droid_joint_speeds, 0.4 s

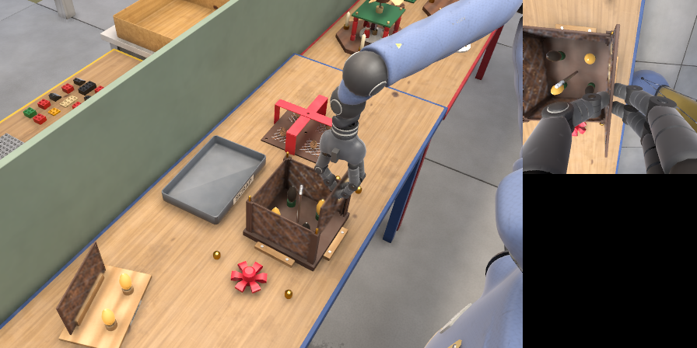R joints 137 53 -128 134 -74 23 -22, 533 -310 226, -6 0 -100, -99 -12 6, 0, tips 0 -11 176, 15 11 178, -15 10 178. Torso joints 635. Base. Camera 172 504 1161, 41 -56 -72, -79 -61 2

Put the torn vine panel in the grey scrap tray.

[0.22, -0.03, 0.09, -0.09, -0.14, 0.28, -0.08, 1.00, 0.000, 0.000, 0.000, 0.000, 0.000, 0.000, 0.000, 0.000, 0.000, 0.001, 0.000, 0.000, 0.000]
